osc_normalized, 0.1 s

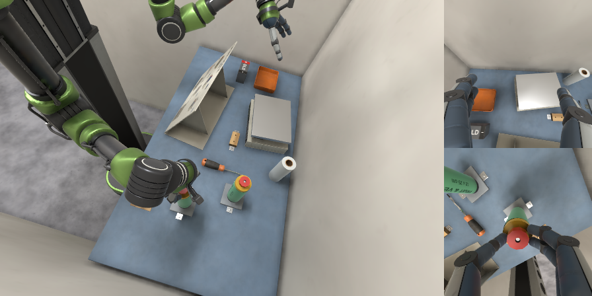R 395 -279 208, 0 0 -100, -49 -87 0, 32, tips 0 -25 146, 12 24 147, -12 25 147. L 568 309 361, 70 -2 -71, -3 -100 -1, 126, tips 0 75 145, 12 -74 147, -12 -74 147. Base. Camera 477 -429 815, -1 47 -88, 95 27 13

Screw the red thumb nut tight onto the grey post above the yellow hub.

[0.000, 0.000, 0.000, 0.000, 0.000, 0.000, 0.92, 0.000, 0.079, -0.031, 0.000, -0.065, -0.019, 0.000, -0.063, -0.019, 0.000, 0.000, 0.000, 0.000, 0.000, 0.000, -1.00, 0.000, 0.000, 0.000, 0.000, 0.000, 0.000, 0.000, 0.000, 0.000, 0.000, 0.000, 0.000]
